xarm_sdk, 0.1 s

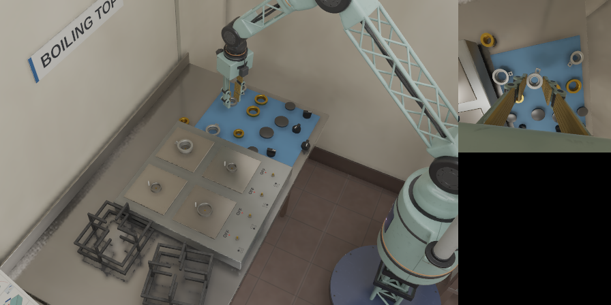R 875 -160 926, 2 -1 -100, -35 -94 0, 44. Camera 269 1171 2376, 26 -57 -78, -89 -45 3
arm.set_servo_cartesian([874.8, -159.7, 925.9, 180.0, -1.2, -20.5])
arm.set_gripper_position(211)

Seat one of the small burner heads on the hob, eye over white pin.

arm.set_servo_cartesian([845.8, -101.7, 946.9, 179.8, -0.1, -14.5])
arm.set_gripper_position(163)
